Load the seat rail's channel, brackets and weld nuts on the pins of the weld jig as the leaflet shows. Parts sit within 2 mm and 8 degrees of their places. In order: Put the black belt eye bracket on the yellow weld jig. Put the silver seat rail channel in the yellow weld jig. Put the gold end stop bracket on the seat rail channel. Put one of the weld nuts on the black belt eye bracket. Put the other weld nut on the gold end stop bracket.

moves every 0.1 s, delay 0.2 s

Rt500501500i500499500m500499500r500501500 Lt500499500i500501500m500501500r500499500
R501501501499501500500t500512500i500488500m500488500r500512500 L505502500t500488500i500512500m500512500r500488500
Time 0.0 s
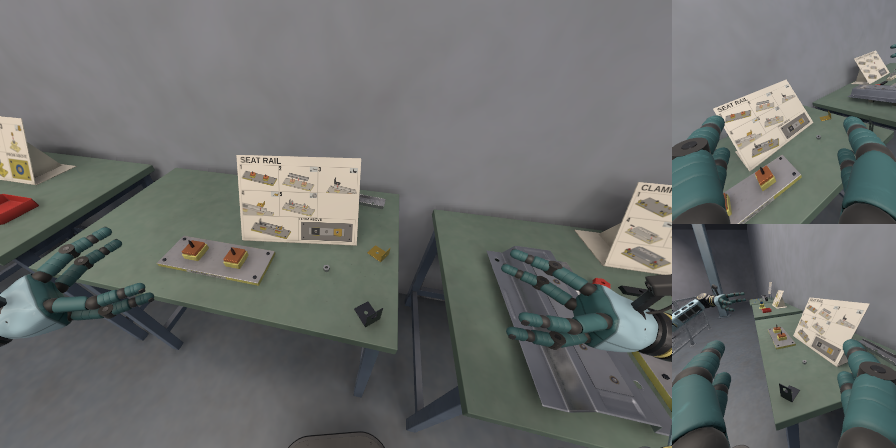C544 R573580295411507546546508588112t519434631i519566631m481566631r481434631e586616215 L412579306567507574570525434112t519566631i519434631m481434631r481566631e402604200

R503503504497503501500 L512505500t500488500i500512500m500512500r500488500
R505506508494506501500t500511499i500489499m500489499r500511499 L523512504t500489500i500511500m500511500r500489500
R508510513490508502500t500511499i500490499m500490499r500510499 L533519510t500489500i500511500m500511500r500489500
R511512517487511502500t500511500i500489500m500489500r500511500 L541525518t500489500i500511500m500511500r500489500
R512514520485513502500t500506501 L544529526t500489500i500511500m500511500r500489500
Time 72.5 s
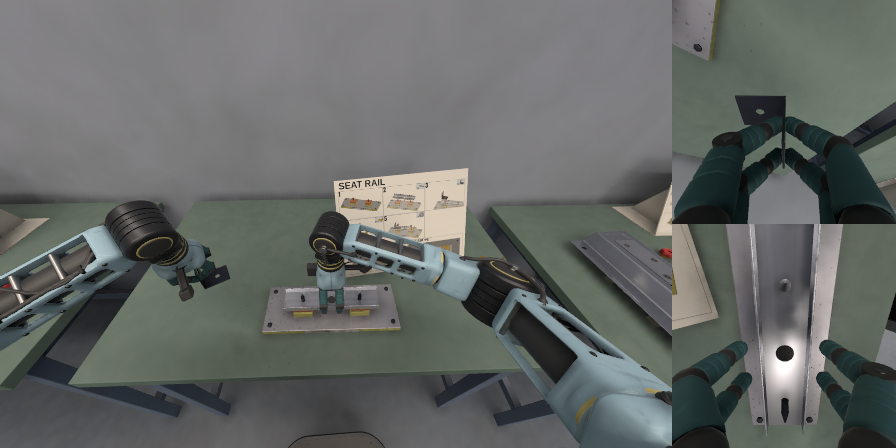C544 R499633324500600500504500400070t518457630i519543631m481543631r481457631e571586297 L421611325481592533413500450000t518506631i519494631m481494630r481506630e381574252

R561492513516488502500t500512500i500488500m500488500r500512500 L550507496500514499500
R564496513517488500500t500512500i500488500m500488500r500512500 L551508496500514499500
R564497513516488498500t500510500i500488500m500488500r500512500 L550508495500515499500
R563498514515488496500t500503500i500493499m500493499r500506499 L549508496501515498500
R563499514513488494500t500514495i500478492m500478492r500522492 L549507496501515498500
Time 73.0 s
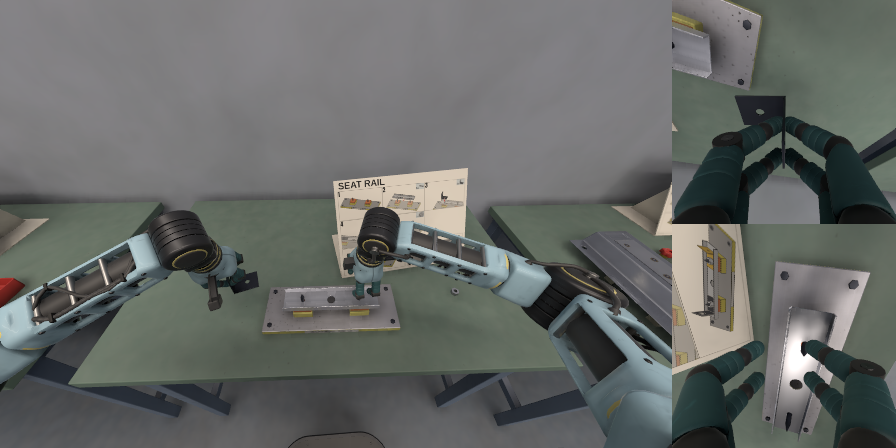C544 R519626330493598521519522404035t518475631i519527631m481527631r481473631e594582290 L440614324488593536405501468000t518506631i519494631m481494630r481506630e386580261

R563499514511489492500t500504499i500493498m500493498r500507498 L549508496501514499500
R564499515509489491500t500512496i500481493m500481493r500519493 L545507496501513499500
R563499515507489490500t500495503i500508504m500508504r500492504 L540506496501512499500
R563499515505490489500i500509504 L530504496501509499500
R562499514503490487500 L520503497501506499500
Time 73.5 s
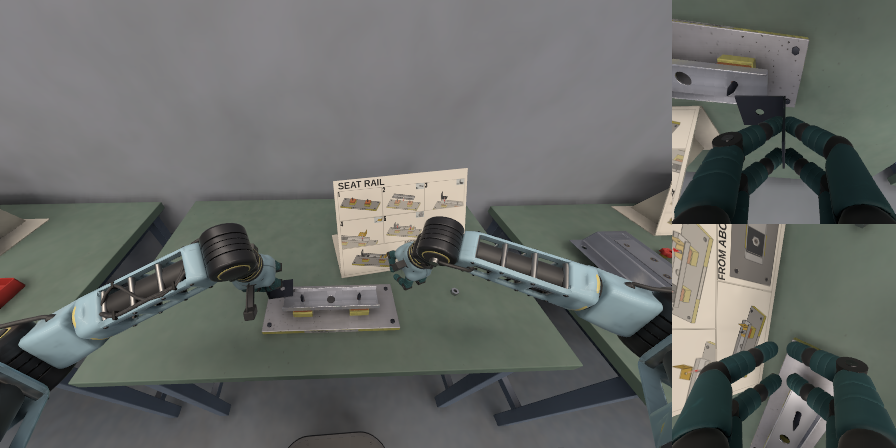C544 R547626337496592539537537415005t518488628i519509627m481509627r481491627e614575274 L462618323498592538401502489000t518506631i519494631m481494630r481506630e396587270

R562499515501490487500 L511501498501503499500
R562500515499490487500
R562500516497490487500m500501500
R563500515496490487500
R562500515495490488500
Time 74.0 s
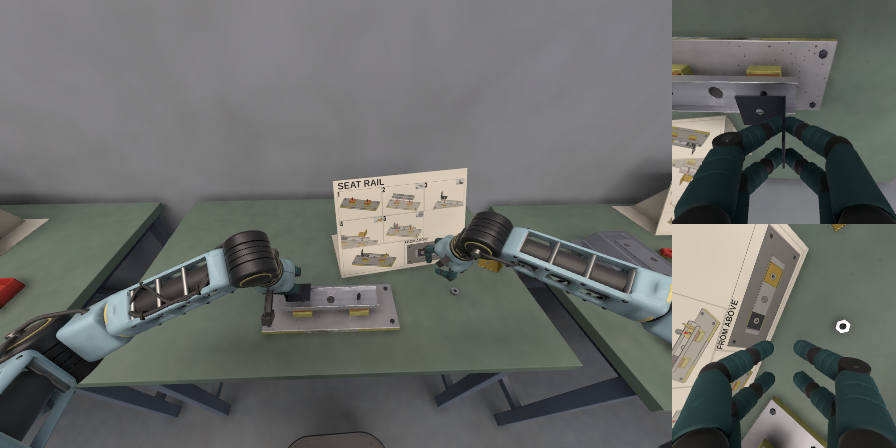C544 R575626344505591542557532424019t518483631i519517631m481518631r481482631e622568263 L471619323502592539400503498000t518506631i519494631m481494630r481506630e401589273

R562501515495490489500
R562502516494490490500
R562504516494489491500
R562506516495489492500 Lt501472482
R560508515495489493500
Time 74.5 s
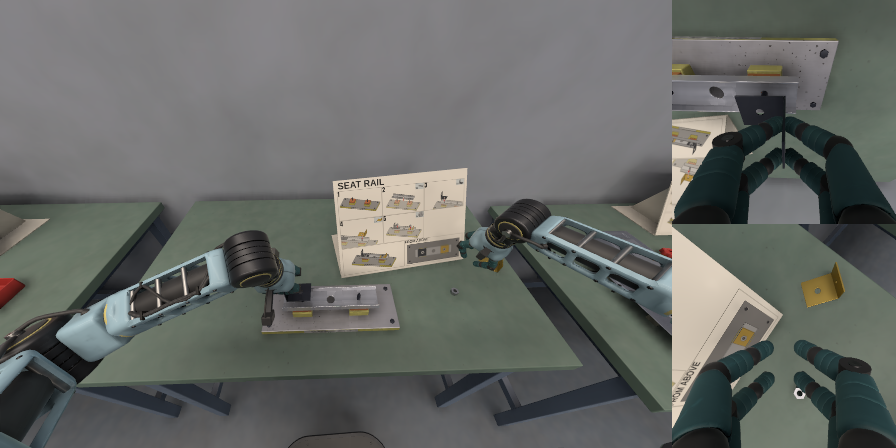C544 R602627351514592536572515432019t518482631i519518631m481518631r481482631e623566261 L471619323502592539400503498000t518506631i519494631m481494630r481506630e401589273

R557512514496489493500
R552516512497490494500
R538519509499492495500
R523519505500494497500
R509513502
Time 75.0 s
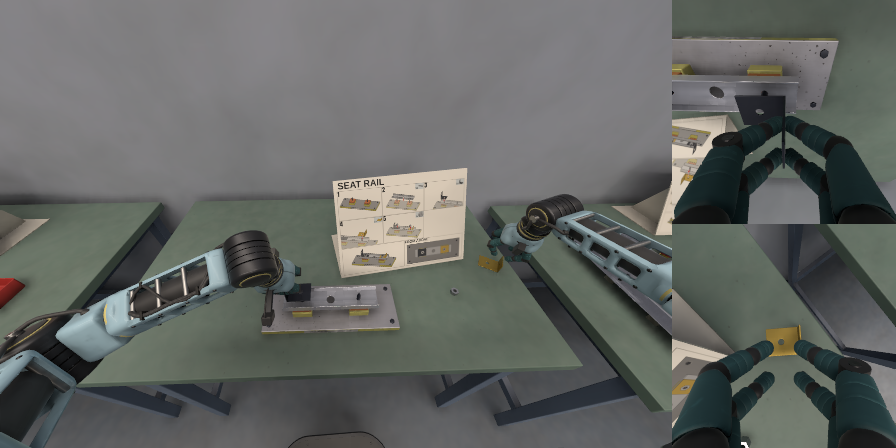C544 R629631358518593532583503445019t518482631i519518631m481518631r481482631e621568265 L471619323502592539400503498000t519506631i519494631m481494630r481506630e401589273

hold
R499501499500500499500
R499499498500500499500
hold
R499499499
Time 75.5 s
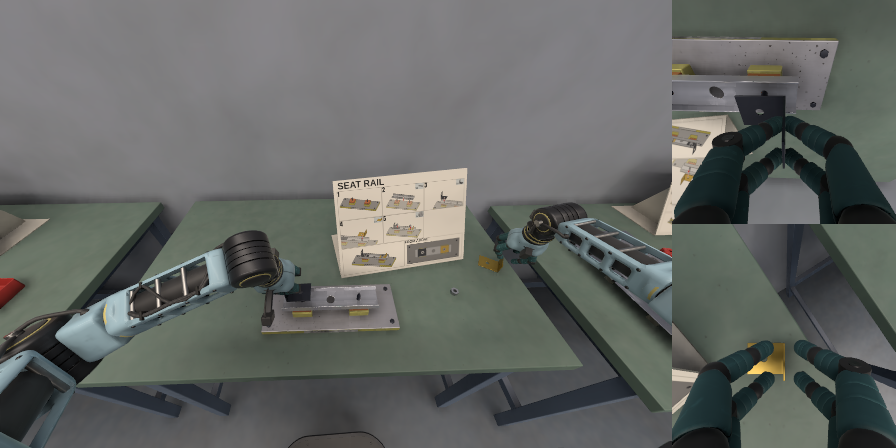C544 R635637360518593532586501449019t518482631i519518631m481518631r481482631e620570267 L470619323502592539400503498000t519506631i519494631m481494630r481506630e401589273

hold
hold
L498499498
hold
L498500498
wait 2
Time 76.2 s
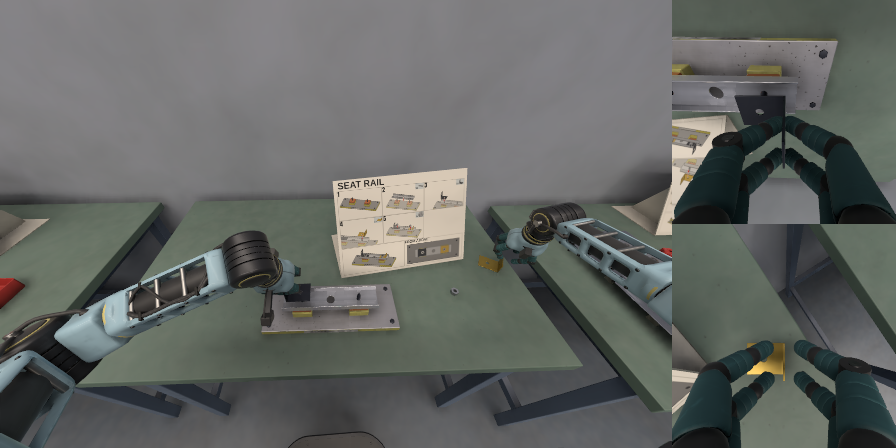C544 R635637360519593532586500449019t518482631i519518631m481518631r481482631e620570267 L470619322502592539400503498000t519506631i519494631m481494630r481506630e401589273

hold
R499504498 L500501499500501501500
R499510498 L500503499
R499517498 L501506500499501501500
R498521499t500505500i500495500m500495500r500505500e496504506 L501509500499500501500
R498521499e495506506 L500512499
